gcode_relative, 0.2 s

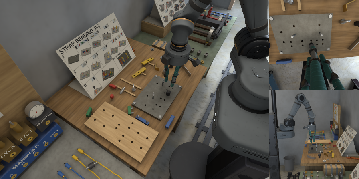R 350 -97 122, -1 0 -100, 47 -88 0, 33. Base. Camera 298 487 741, 25 -58 -77, -93 -37 -2

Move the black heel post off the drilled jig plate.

G91 G1 X-0.7 Y-0.2 Z-17.5
